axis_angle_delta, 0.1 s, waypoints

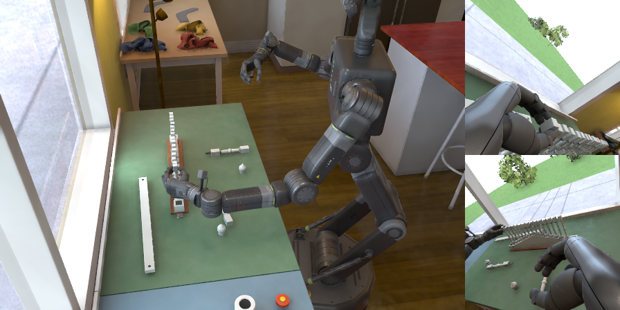R 373 -294 1076, -22 84 -50, 97 25 0, 24, tips 15 27 124, 24 66 125, 6 66 125, -10 40 66, -22 39 59. L 612 246 975, 27 -96 -7, -96 -27 2, 15, tips 16 -31 124, 23 -60 126, 7 -61 126, -10 -43 56, -22 -41 51. Base. Camera 288 1373 1893, 9 -80 -59, -99 -10 0

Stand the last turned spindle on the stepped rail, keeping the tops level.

right position: 0.0 0.0 0.0; rotation: -0.84 -0.54 -0.01 0.1; gripper: 2.4; thumb: 0.1 -0.1 0.0; index: 0.0 0.0 0.0; middle: 0.0 0.0 0.0; ring: 0.0 0.0 0.0; little: 0.0 0.0 -0.1
left position: 0.0 0.0 0.7; rotation: 0.51 -0.86 0.11 0.1; gripper: 1.9; thumb: -0.1 0.3 0.0; index: 0.0 -0.3 0.0; middle: 0.0 -0.3 0.0; ring: 0.0 0.0 0.0; little: 0.1 0.0 0.1
base: 0.0 0.0 0.0
